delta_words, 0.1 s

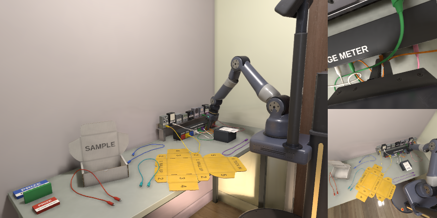R 330 520 1741, -20 96 19, 71 1 70, 10. Base. Camera 549, -1 20 98, 100 4 0

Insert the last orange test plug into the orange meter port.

R left 10 up 1 away 10 tipaway 1 tipleft 1 close 10
